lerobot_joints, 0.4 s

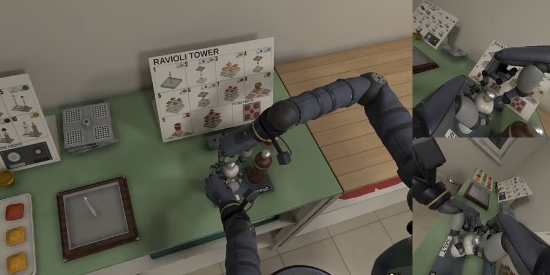R joints 80 63 -73 113 75 -65 24, 538 -234 183, 0 0 -100, 90 45 0, 13, tips 15 26 125, 16 64 125, 7 43 71, -10 40 64, -21 40 58. L joints 101 -1 -129 88 160 24 30, 539 -231 141, -13 -88 -45, -99 15 0, 31, tips 14 -14 124, 15 -75 125, 7 -45 63, -10 -43 56, -22 -42 51. Torso joints 710. Base. Camera 529 211 1015, 10 -51 -85, -95 -31 7
{"right_j1.pos": 80.1, "right_j2.pos": 63.2, "right_j3.pos": -72.7, "right_j4.pos": 112.6, "right_j5.pos": 74.8, "right_j6.pos": -65.2, "right_j7.pos": 24.3, "right_grip.pos": 13, "right_thumb_x.pos": 15.1, "right_thumb_y.pos": 25.8, "right_thumb_z.pos": 124.5, "right_index_x.pos": 15.5, "right_index_y.pos": 64.2, "right_index_z.pos": 125.3, "right_middle_x.pos": 6.9, "right_middle_y.pos": 43.3, "right_middle_z.pos": 71.0, "right_ring_x.pos": -9.9, "right_ring_y.pos": 40.2, "right_ring_z.pos": 63.7, "right_little_x.pos": -21.2, "right_little_y.pos": 39.8, "right_little_z.pos": 57.6, "left_j1.pos": 101.2, "left_j2.pos": -1.1, "left_j3.pos": -129.0, "left_j4.pos": 87.6, "left_j5.pos": 159.6, "left_j6.pos": 24.4, "left_j7.pos": 30.0, "left_grip.pos": 32, "left_thumb_x.pos": 14.3, "left_thumb_y.pos": -14.1, "left_thumb_z.pos": 124.2, "left_index_x.pos": 14.6, "left_index_y.pos": -74.8, "left_index_z.pos": 125.1, "left_middle_x.pos": 6.6, "left_middle_y.pos": -45.2, "left_middle_z.pos": 62.6, "left_ring_x.pos": -10.3, "left_ring_y.pos": -42.9, "left_ring_z.pos": 56.2, "left_little_x.pos": -22.0, "left_little_y.pos": -41.5, "left_little_z.pos": 51.4, "t1.pos": 709.8, "forward.pos": 0.0, "left.pos": 0.0, "turn_left.pos": 0.0}

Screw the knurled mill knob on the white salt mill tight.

{"right_j1.pos": 80.1, "right_j2.pos": 63.1, "right_j3.pos": -72.7, "right_j4.pos": 112.6, "right_j5.pos": 74.7, "right_j6.pos": -65.3, "right_j7.pos": 24.4, "right_grip.pos": 12, "right_thumb_x.pos": 0.6, "right_thumb_y.pos": 27.6, "right_thumb_z.pos": 124.4, "right_index_x.pos": 29.5, "right_index_y.pos": 61.9, "right_index_z.pos": 125.2, "right_middle_x.pos": 6.8, "right_middle_y.pos": 43.3, "right_middle_z.pos": 71.0, "right_ring_x.pos": -10.0, "right_ring_y.pos": 40.2, "right_ring_z.pos": 63.7, "right_little_x.pos": -20.9, "right_little_y.pos": 39.9, "right_little_z.pos": 57.7, "left_j1.pos": 101.2, "left_j2.pos": -1.1, "left_j3.pos": -129.1, "left_j4.pos": 87.6, "left_j5.pos": 159.7, "left_j6.pos": 24.4, "left_j7.pos": 30.1, "left_grip.pos": 16, "left_thumb_x.pos": 16.1, "left_thumb_y.pos": -33.1, "left_thumb_z.pos": 121.2, "left_index_x.pos": 17.3, "left_index_y.pos": -56.9, "left_index_z.pos": 121.3, "left_middle_x.pos": 6.7, "left_middle_y.pos": -44.5, "left_middle_z.pos": 62.4, "left_ring_x.pos": -10.7, "left_ring_y.pos": -42.4, "left_ring_z.pos": 55.7, "left_little_x.pos": -21.3, "left_little_y.pos": -40.7, "left_little_z.pos": 51.6, "t1.pos": 709.8, "forward.pos": 0.0, "left.pos": 0.0, "turn_left.pos": 0.0}
